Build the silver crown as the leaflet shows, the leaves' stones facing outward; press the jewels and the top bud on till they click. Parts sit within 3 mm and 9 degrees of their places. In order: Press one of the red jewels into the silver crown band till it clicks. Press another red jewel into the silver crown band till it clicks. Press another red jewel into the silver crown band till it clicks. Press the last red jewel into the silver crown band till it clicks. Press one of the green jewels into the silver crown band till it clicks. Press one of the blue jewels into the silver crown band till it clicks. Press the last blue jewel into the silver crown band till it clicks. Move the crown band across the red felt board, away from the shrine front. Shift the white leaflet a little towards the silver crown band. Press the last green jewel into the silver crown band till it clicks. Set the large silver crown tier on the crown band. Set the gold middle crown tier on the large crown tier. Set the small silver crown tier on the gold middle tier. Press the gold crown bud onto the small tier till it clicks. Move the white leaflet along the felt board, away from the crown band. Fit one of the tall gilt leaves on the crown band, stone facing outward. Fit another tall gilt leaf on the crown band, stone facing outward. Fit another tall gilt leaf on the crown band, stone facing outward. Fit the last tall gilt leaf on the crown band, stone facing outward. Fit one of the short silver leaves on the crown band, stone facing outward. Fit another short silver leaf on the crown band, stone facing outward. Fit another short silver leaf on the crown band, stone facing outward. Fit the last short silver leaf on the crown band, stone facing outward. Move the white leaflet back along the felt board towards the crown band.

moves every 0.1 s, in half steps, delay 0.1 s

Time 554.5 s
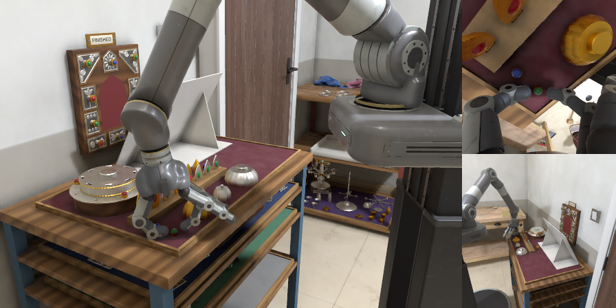C519 R467617450515599504596484525026t500474658i530622659m500523660r470625657e509466437

hold
Rm500495500
Rt500504500i500503497m500495500
Rm500495500
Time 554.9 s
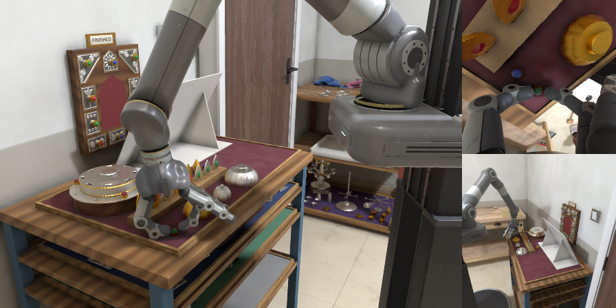C519 R467617450515599504596484525016t500479658i530621660m500518660r470625657e509466437

Rt500503499m500495500
Rt500504499m500495500
Rt500504499m500495499
Rt500501499i500503497m500497498r500499501
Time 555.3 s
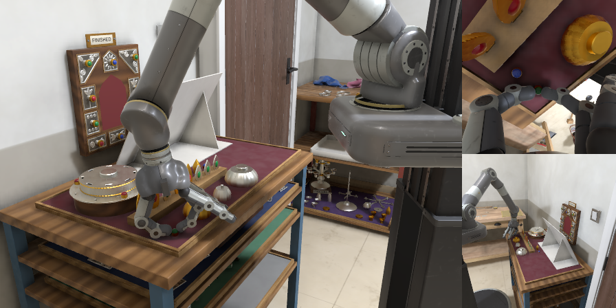C519 R466617450515599504596484525009t500482658i530621660m500514661r470625657e509466437

Rt500502498i500501499m500495497r500495504
Ri500499501r500493506
R500502500t500504498i500498501m500494497r500492506
Ri500497502m500493497r500492506
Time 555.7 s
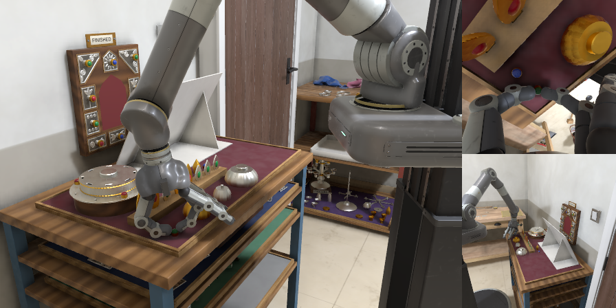C519 R467617450515599504596484525008t500482658i530619662m500513660r470621660e509466437

Rt500505498i500496503r500492506
Ri500492506m500491496r500492505
R500490500t500506497i500492505r500492505
R500470500i500492505m500490495r500492505
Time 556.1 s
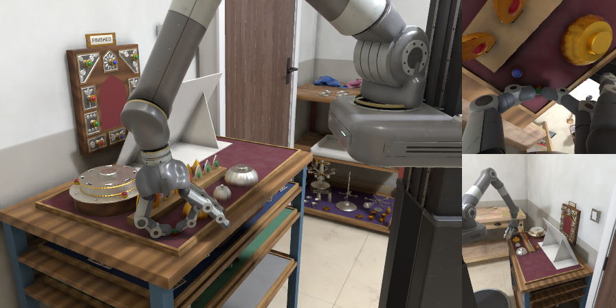C519 R467616450515599504596484525008t500482658i530613667m500513660r470610668e509466437

R496444506500496500500i500493504m500490494r500492504
R493418517500486500500i500492505r500492504
R479408539499470503500i500492505r500492504
R463418562497450504500
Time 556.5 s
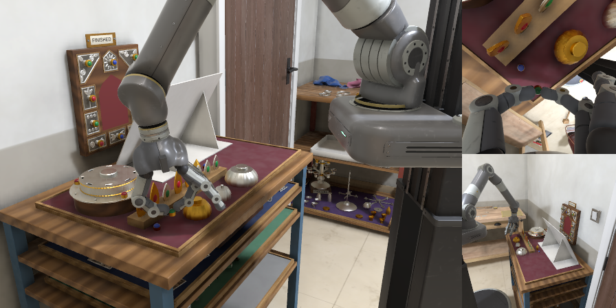C519 R465602452514599505593485533008t500482658i530603673m500513660r470600673e515458438

R452432581497436504500
R446442588497430504500r500498501
R447446589497428504500
R447448589495428504500
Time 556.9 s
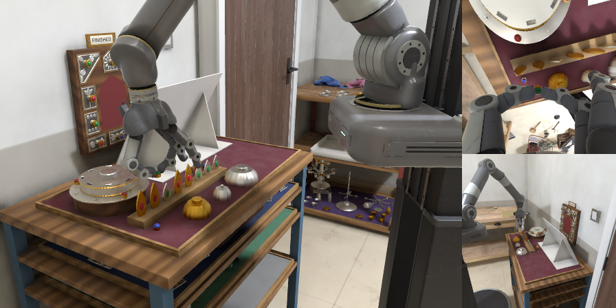C519 R454587470507599508567489574008t500482658i530599675m500513660r470596675e519450450

R447466589495428503500e491496575
R450500586496432502500e477516573
R461538563496450502500
R481572529498474501500
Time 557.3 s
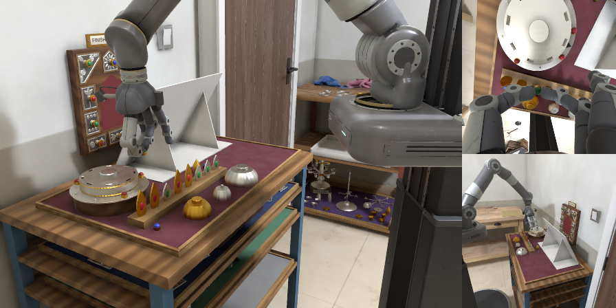C519 R443583490502600507521493598008t500482658i530599675m500513660r470596676e517450466

R495580507
R500566500
R501542497499500503500
R503518496
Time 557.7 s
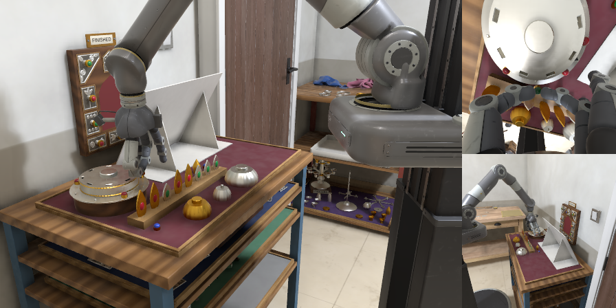C519 R441598492502600506513494599008t500482658i530599675m500513660r470596676e508459471

hold
hold
hold
R501510502
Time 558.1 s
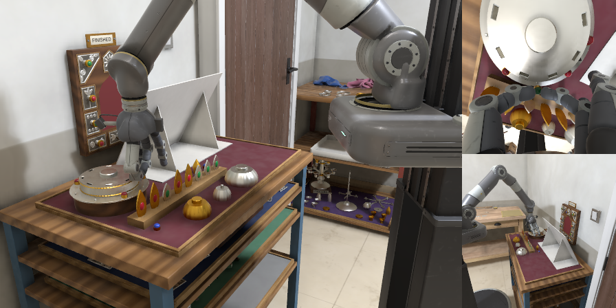C519 R441599491501600506513494599008t500482658i530599675m500513660r470596676e508460471

R500522500
R498524501
R498518501
R502512499
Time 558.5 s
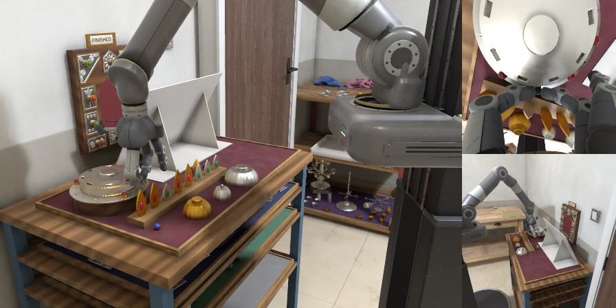C519 R441604492501600506513494599008t500482658i530599675m500513660r470596676e506462471

R502510499
R500508500
R500506500
R500504500
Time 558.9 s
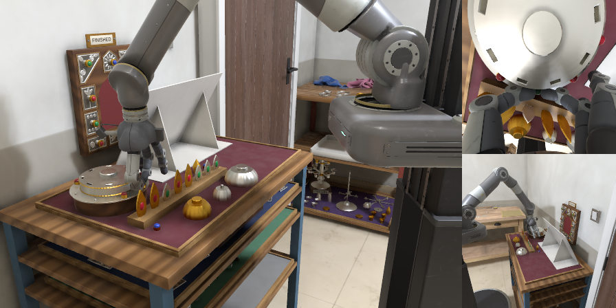C519 R441606491501600506513494599008t500482658i530599675m500513660r470596676e505463471

hold
hold
R500510500
R500516500
R501518502
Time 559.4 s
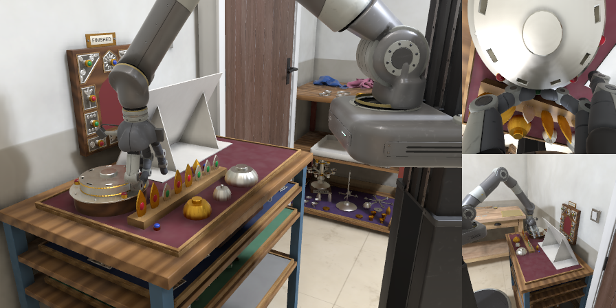C519 R441606491500600506513494599008t500482658i530599675m500513660r470596676e505464471

R503522501
hold
hold
R503506501501500497500
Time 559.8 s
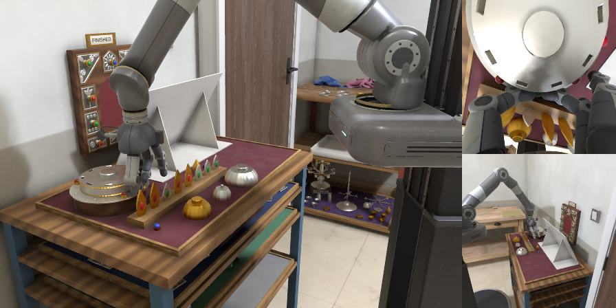C519 R441607491500600506513494599008t500482656i530599675m500514658r470596676e504464471

R503494501
R503494501
R503496501
hold
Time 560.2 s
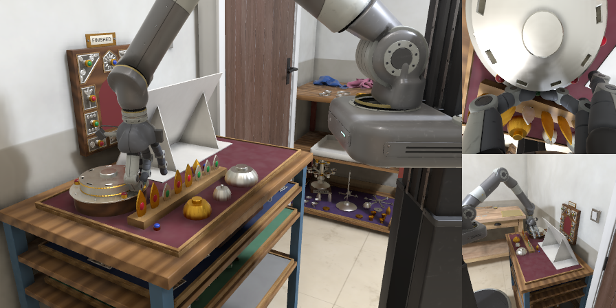C519 R441606492501600506513494599008t500482658i530599675m500513660r470596676e504464471

hold
R503496501t500503498m500495497
R503494501t500500499m500499500
Rt500498500m500502500
Rt500497500m500503499
Rt500496500m500505500
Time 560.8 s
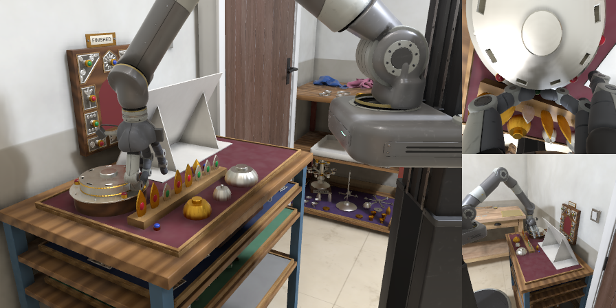C519 R441606492501600506513494599009t500481658i530599675m500513660r470596676e505463471

Rt500492500i500507496m500509500r500508496
Rt500495500i500514491m500508500r500516491
Ri500519487m500506500r500517490
R500490500i500517488r500516490
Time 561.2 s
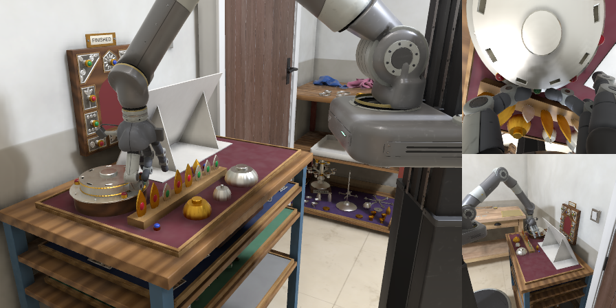C519 R441606492501600506513494599024t500474658i530608670m500522660r470606670e505463471

R500462500i500512491r500512491
R503432501i500507494r500510492
R508404503500504500500r500507494
R524402513500512500500i500503497
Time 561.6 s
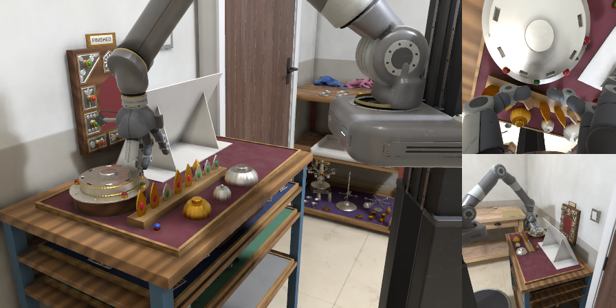C519 R442595492501600506514494599026t500474658i530622660m500523660r470621660e509458470

R560432533499528498500
R590474550499542498500r500501499
R603508557499548498500i500505496e538468520
R603530562499550498500
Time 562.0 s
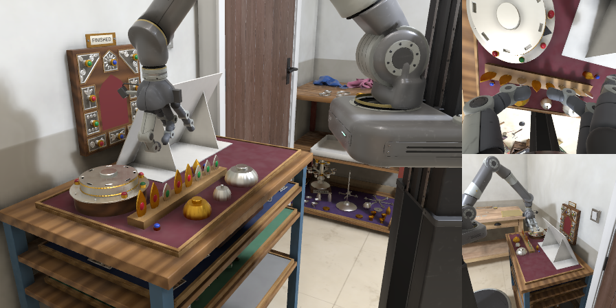C519 R456583500502600506537494593026t500474658i530622660m500523660r470624657e521447470

R594538571500552500500i500502498
R578540585500554500500
R554538599499554498500
R531538612499552498500
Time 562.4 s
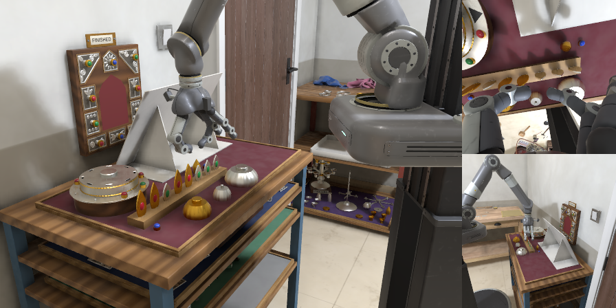C519 R476591517504600504571495570026t500474658i530625657m500523660r470624657e524445477

R514538617500552500500
R508540614502548499500
R504544602502542499500
R502546579501532502500e475548554
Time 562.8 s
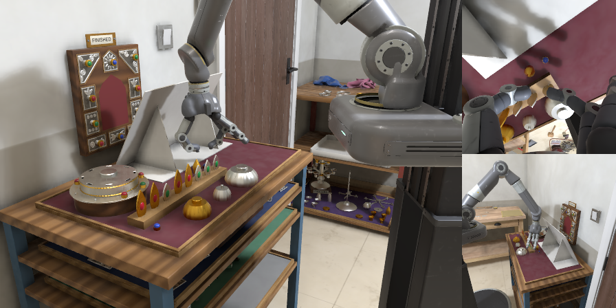C519 R479600542506600501593494537026t500474658i530625657m500523660r470624657e516454489

R503546543501518502500e484538541
R501538517503508501500
R499520503
hold
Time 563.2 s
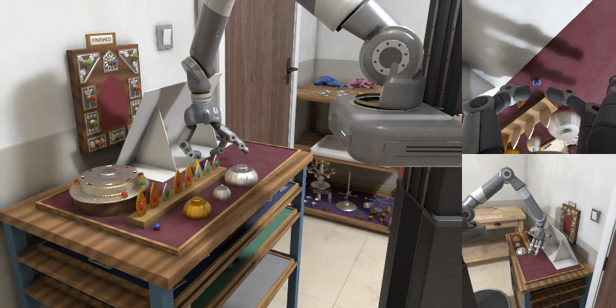C519 R479609551506600501597494525026t500474658i530625657m500523660r470624657e511464498

hold
hold
R500510500
R500520500
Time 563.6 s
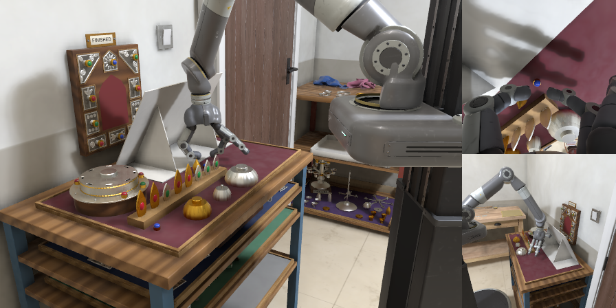C519 R479610551505600502597494525026t500474658i530625657m500523660r470624657e511464498

R500524500
R500522500
R502518499
R500514500
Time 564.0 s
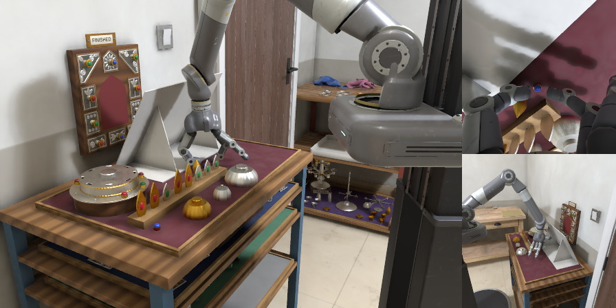C519 R479615551506600501597494525026t500474658i530625657m500523660r470624657e509467500

R500510500
R500506500
hold
hold
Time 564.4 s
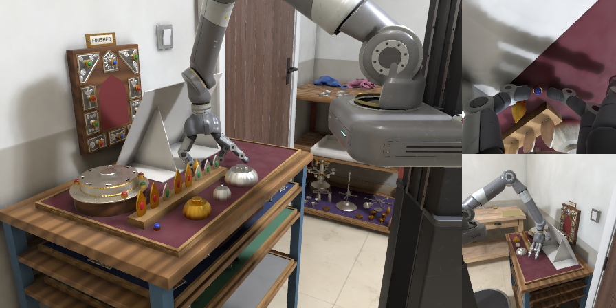C519 R479617551505600502597494525026t500474658i530625657m500523660r470624657e508469501

Rt500504500m500496500
Rt500505500m500495500
Rt500505500
Rt500504500m500495500
Rt500503500m500495500
Rt500503500m500495500
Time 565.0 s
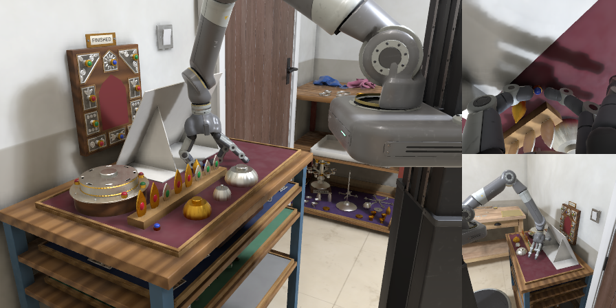C519 R479617551505600502597494525017t500478658i530625657m500519660r470624657e508469501

Rt500504500m500495500
Rt500504499m500495500
Rt500500499m500499500
Rt500501498i500498502m500497498r500498502
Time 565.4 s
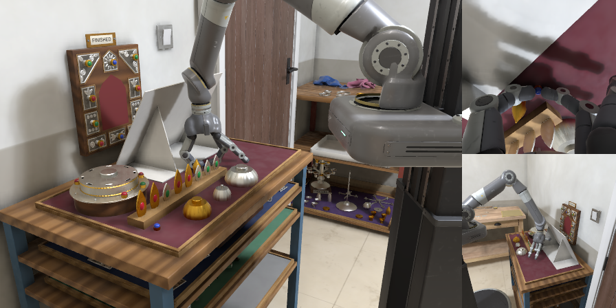C519 R479617551505600502597494525009t500481658i530625657m500514660r470624657e508469500

Rt500502498i500494505m500496497r500496504
Rt500503498i500493506m500495497r500495505
Rt500504499i500494505r500492506
Ri500492506m500494497r500492506
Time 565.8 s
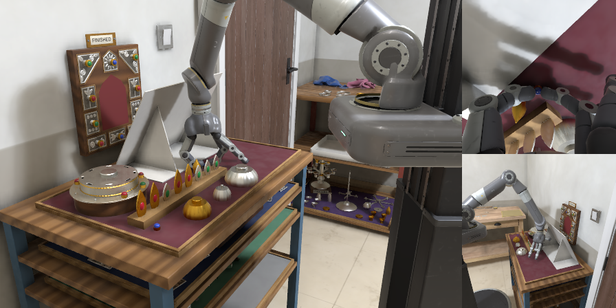C519 R479617551505600502597494525008t500481658i530621660m500513660r470622659e508469500

Rt500505498i500493505m500493496r500493505
R500498500i500493505m500492496r500492505
R502480499i500492505m500491495r500492505
R499456494500498500500t500506497i500492505m500490495r500492505
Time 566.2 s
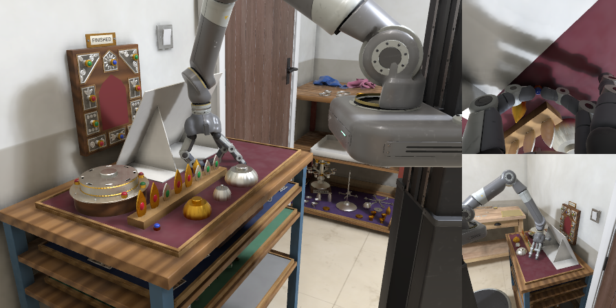C519 R479617551505600502597494525008t500482658i530613667m500513660r470613666e508469500

R494432469500492500500i500493504r500492505
R491422440500484500500i500493504r500492505
R489432412500478500500i500494503r500492504
R486448391499474498500i500494503
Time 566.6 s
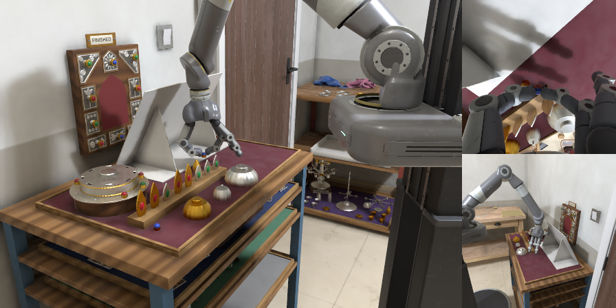C519 R478603544505600502595495531008t500482658i530603672m500513660r470602673e513458492

R478456384499468498500e530456437
R468462387499462498500i500496502r500497501
R450472395499452498500
R428482401499442498500
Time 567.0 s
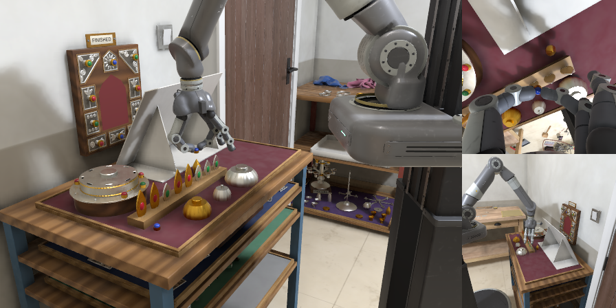C519 R474594523504600503586495550008t500482658i530598675m500513660r470597675e520448478

R410492414499434498500
R400498426499428498500
R396502435498426501500
R391504439498426501500
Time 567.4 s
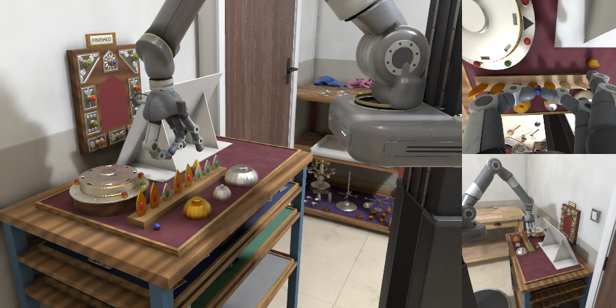C519 R458590502504600505554494584008t500482658i530596676m500513660r470595676e516450470

R387506450498428501500
R383506458499428503500
R382508466499430503500
R382508470499432503500
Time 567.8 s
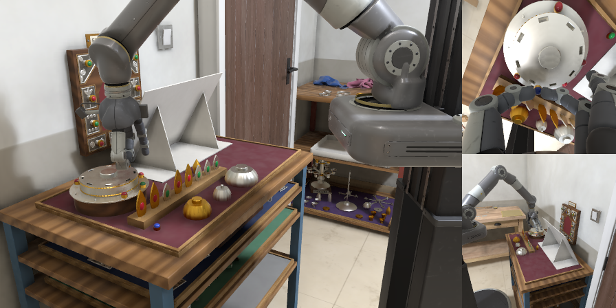C519 R433591489501600506499494600008t500482658i530596676m500513660r470595676e506461470

R390514475499436503500
R406522479501446502500
R437532488501464502500
R469536495499482503500
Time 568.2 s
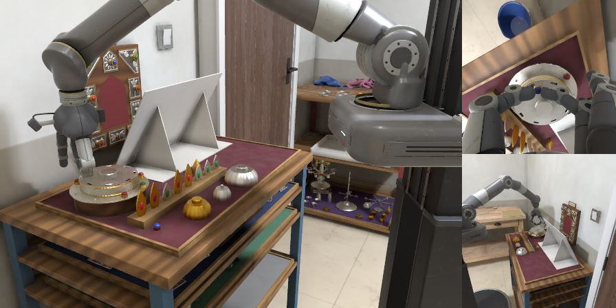C519 R405594481498600506446494584008t500482658i530596676m500513660r470595676e494480472

R489524501
R498506501499500503500
hold
hold
